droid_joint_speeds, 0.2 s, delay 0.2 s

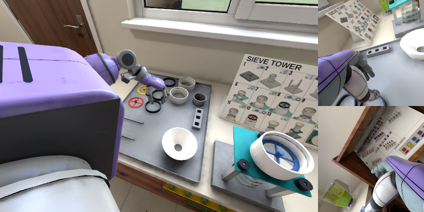R joints -38 16 4 130 67 41 43, 264 -315 94, 98 21 0, 21 -98 0, 96, tips 15 -12 123, 21 106 124, 4 106 125, -13 107 122. L joints 9 64 23 106 93 -67 -33, 413 385 90, -2 -12 -99, -81 59 -5, 32, tips 15 -24 125, 21 -70 125, 4 -70 126, -13 -71 122. Torso joints 396. Base. Head 50 46. Camera 149 61 497, 45 53 -72, 76 -65 0

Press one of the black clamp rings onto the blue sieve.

[0.00, 0.00, 0.00, 0.00, 0.00, 0.00, 0.00, 0.00, 0.000, 0.000, 0.000, 0.000, 0.000, 0.000, 0.000, 0.000, 0.000, 0.000, 0.000, 0.000, -0.02, -0.13, -0.02, -0.25, -0.02, 0.04, -0.22, 0.67, 0.000, 0.000, 0.000, 0.000, 0.000, 0.000, 0.000, 0.000, 0.000, 0.000, 0.000, 0.000, 0.000, 0.000, 0.000, 0.00, 0.00, 0.00]
